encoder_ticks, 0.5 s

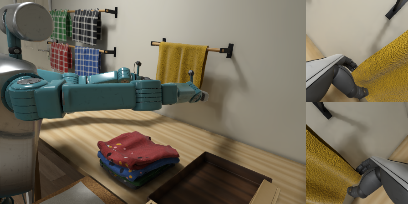R joints 113 37 -108 52 133 -14 62, 841 -257 215, 50 83 -23, 79 -55 -27, 42, tips 15 18 124, 21 75 125, 4 75 125. L joints 89 -2 -55 55 5 -53 145, 826 -30 214, 69 -69 -22, -64 -73 26, 59, tips 15 -10 124, 21 -84 126, 4 -84 125. Torso joints 149. Base. Camera -33 -836 462, 68 67 -28, 72 -69 8
3332,2467,823,2636,3563,1884,2757,42,15,18,124,21,75,125,4,75,125,3061,2026,1419,2671,2109,1450,3692,59,15,-10,124,21,-84,126,4,-84,125,149,0,0,2048

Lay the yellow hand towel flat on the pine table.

3330,2466,825,2634,3563,1884,2755,43,15,18,124,21,75,125,4,76,125,3066,2021,1412,2659,2112,1455,3698,59,15,-10,124,21,-84,126,4,-85,125,149,0,0,2048
